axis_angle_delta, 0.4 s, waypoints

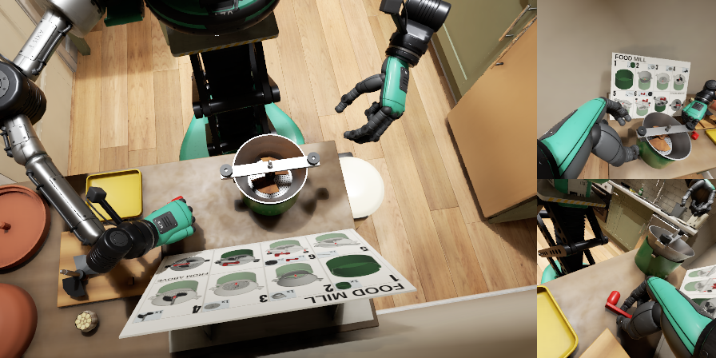R 483 -199 16, -23 -6 -97, -32 95 2, 3, tips 16 31 124, 17 53 125, 7 45 63, -10 43 56, -22 41 51. L 435 176 205, 2 -72 -70, -100 -3 0, 44, tips 15 -17 124, 23 -76 125, 6 -76 125, -10 -40 67, -22 -39 59. Base. Camera 736 -51 800, -35 9 -93, 24 97 0

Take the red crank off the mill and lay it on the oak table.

right position: 0.0 0.0 0.9; gripper: 1.5; thumb: 0.0 -0.6 0.0; index: -0.2 1.3 0.0; middle: 0.0 -0.1 0.9; ring: 0.0 -0.2 0.8; little: 0.1 -0.2 0.5
left thumb: 0.0 0.0 0.0; index: 0.0 0.0 0.0; middle: 0.0 0.0 0.0; ring: 0.0 0.0 0.0; little: 0.0 0.0 0.0
base: 0.0 0.0 0.0
